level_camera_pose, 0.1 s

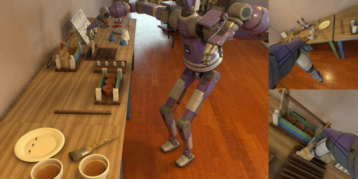R -317 699 1882, 0 100 0, -100 0 4, 3, tips 16 41 124, 22 59 124, 4 59 123, -12 68 122. L 356 471 1036, 0 100 0, 83 0 55, 96, tips 15 12 123, 21 -106 124, 4 -106 125, -13 -107 122. Base. Camera 1663, 1 53 85, 100 -1 0
R421675721500600500400500504003t500500500i500500500m500500500r500500500 L589618509500600500583500555096t500500500i500500500m500500500r500500500 B500500500

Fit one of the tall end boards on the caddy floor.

R421674721500600500400500504000t501516494i499493498m500492497r500501500
